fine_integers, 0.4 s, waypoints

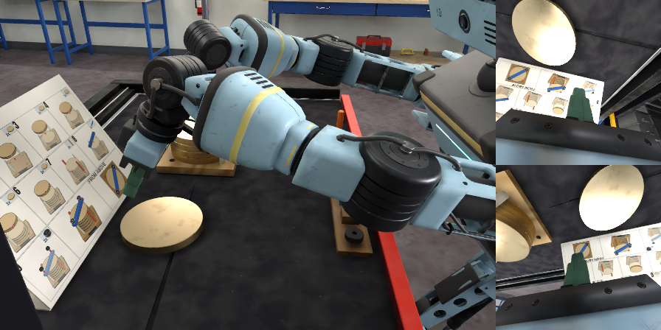R 736 -73 173, 46 -7 -88, 10 99 -2, 0. L 756 140 171, 46 -4 -89, 8 100 -1, 0. Base. Camera 553 681 528, 2 -87 -50, -100 -1 -1
73571,-7319,17342,1246,26542,-638,0,75589,14005,17095,1111,26625,-362,0,0,0,0

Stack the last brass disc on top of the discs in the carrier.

73407,-7562,8140,1131,26527,-604,0,75348,13843,8033,989,26633,-307,0,-4,10,0
